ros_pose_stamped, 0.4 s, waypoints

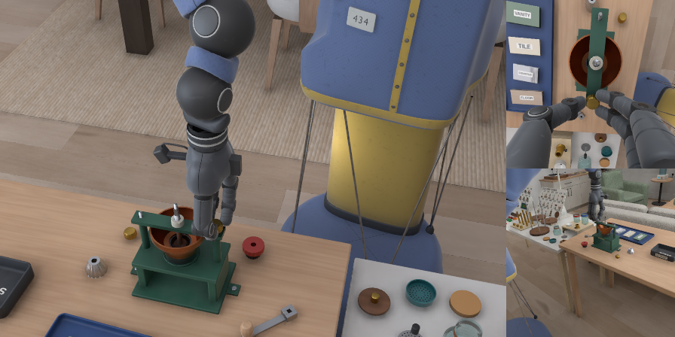R 731 -121 183, 0 0 -100, -98 -19 0, 15, tips 0 -19 176, 15 18 177, -15 19 178. Camera 1332 227 925, -68 -31 -67, -41 91 0
pose: {position: {x: 0.7314, y: -0.1212, z: 0.1830}, orientation: {x: 0.771, y: -0.637, z: -0.002, w: 0.000}}
gripper: {position: 0.0146}
thumb: {thumb_x: 0.0000, thumb_y: -0.0187, thumb_z: 0.1759}
index: {index_x: 0.0152, index_y: 0.0180, index_z: 0.1774}
middle: {middle_x: -0.0152, middle_y: 0.0187, middle_z: 0.1780}

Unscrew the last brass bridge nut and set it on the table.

pose: {position: {x: 0.7298, y: -0.1183, z: 0.1824}, orientation: {x: 0.960, y: -0.281, z: -0.002, w: 0.000}}
gripper: {position: 0.0001}
thumb: {thumb_x: 0.0000, thumb_y: -0.0097, thumb_z: 0.1726}
index: {index_x: 0.0152, index_y: 0.0101, index_z: 0.1750}
middle: {middle_x: -0.0152, middle_y: 0.0107, middle_z: 0.1754}
